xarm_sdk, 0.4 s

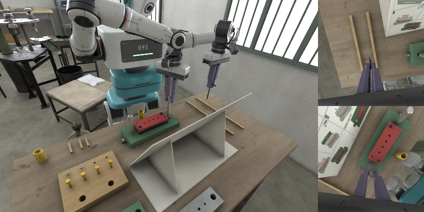R 328 55 143, 1 0 -100, -87 -50 -1, 17. L 330 287 168, 0 0 -100, 9 -100 0, 4. Base. Camera 854 -282 539, -72 39 -58, 45 89 4
right.set_servo_cartesian([328.4, 55.3, 142.9, -179.6, -0.1, -60.0])
right.set_gripper_position(113)
left.set_servo_cartesian([329.8, 287.1, 168.2, -179.8, -0.3, 5.4])
left.set_gripper_position(28)
base.move(0.0, 0.0, 0.0)

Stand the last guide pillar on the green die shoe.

right.set_servo_cartesian([329.0, 56.1, 139.1, -179.6, -0.1, -60.0])
right.set_gripper_position(0)
left.set_servo_cartesian([329.8, 287.0, 168.3, -179.8, -0.3, 5.4])
left.set_gripper_position(0)
